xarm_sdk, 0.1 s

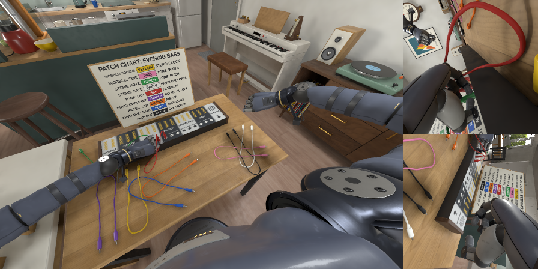R 501 -439 173, 68 -9 -73, 13 99 0, 10, tips 17 29 106, 17 65 108, 6 44 74, -10 41 66, -22 40 59. L 580 49 64, 86 -34 -37, 36 93 -1, 0, tips 15 -36 106, 18 -56 109, 6 -45 63, -10 -43 56, -22 -42 51. Base. Camera 118 -29 605, 58 -24 -78, -38 -93 0
right.set_servo_cartesian([501.4, -438.8, 172.6, 179.9, 43.2, 172.6])
right.set_gripper_position(92)
right.move_thumb(17.0, 29.0, 106.3)
right.move_index(17.4, 65.2, 107.9)
right.move_middle(5.8, 43.5, 73.9)
right.move_ring(-9.8, 40.5, 65.8)
right.move_little(-21.8, 39.6, 59.4)
left.set_servo_cartesian([579.8, 48.9, 64.0, -179.1, 68.1, 159.6])
left.set_gripper_position(0)
left.move_thumb(15.4, -35.6, 106.0)
left.move_index(18.5, -55.5, 108.9)
left.move_middle(6.3, -44.9, 63.2)
left.move_ring(-10.0, -42.8, 56.3)
left.move_little(-22.2, -41.7, 51.2)
base.move(0.0, 0.0, 0.0)

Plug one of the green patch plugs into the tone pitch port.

right.set_servo_cartesian([495.4, -439.6, 164.6, 180.2, 36.2, 181.4])
right.set_gripper_position(90)
right.move_thumb(17.1, 29.1, 106.3)
right.move_index(17.5, 65.5, 107.8)
right.move_middle(5.7, 43.7, 74.2)
right.move_ring(-9.8, 40.5, 65.5)
right.move_little(-21.7, 39.6, 59.5)
left.set_servo_cartesian([580.4, 48.6, 63.9, -179.5, 67.9, 159.2])
left.set_gripper_position(39)
left.move_thumb(18.0, -30.6, 106.5)
left.move_index(18.0, -62.6, 107.3)
left.move_middle(6.3, -43.9, 69.5)
left.move_ring(-10.1, -41.3, 61.9)
left.move_little(-21.2, -39.7, 56.8)
